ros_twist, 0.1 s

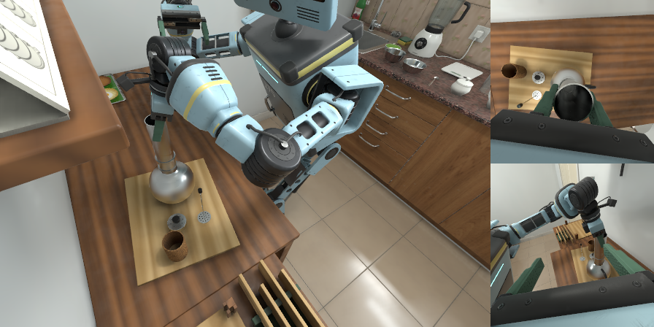R 414 -55 437, 11 94 -32, 99 -9 7, 110. L 559 139 291, 33 -5 -94, -13 -99 1, 51. Base. Camera 548 673 713, -29 -60 -75, -92 39 5

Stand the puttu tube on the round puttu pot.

right_twist: {linear: {x: 0.000, y: 0.000, z: 0.000}, angular: {x: 0.00, y: 0.00, z: 0.00}}
right_gripper: {position: 0.110}
left_twist: {linear: {x: 0.002, y: 0.000, z: -0.009}, angular: {x: 0.00, y: 0.00, z: 0.00}}
left_gripper: {position: 0.076}
cmd_vel: {linear: {x: 0.000, y: 0.000}, angular: {z: 0.00}}
